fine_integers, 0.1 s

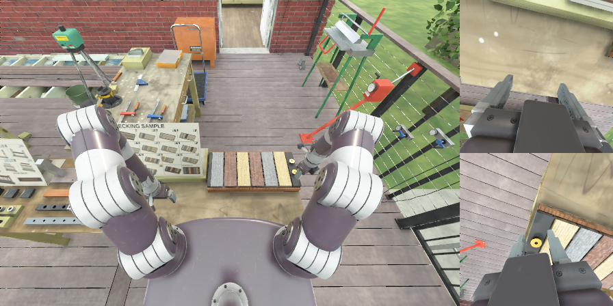R 417 -368 118, 1 0 -100, -50 86 -1, 45. L 284 315 115, 1 0 -100, 1 -100 0, 94. Base. Head 0 55. Camera 15 0 882, 57 0 -82, 0 -100 0
41708,-36813,11840,-8170,30198,-77,4503,28440,31469,11472,31415,102,109,9393,0,0,0,-2,9583

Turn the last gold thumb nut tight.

37361,-38274,13282,-8187,30294,-41,4503,28444,31448,11487,31415,102,118,9400,-7,-3,0,-13,9584
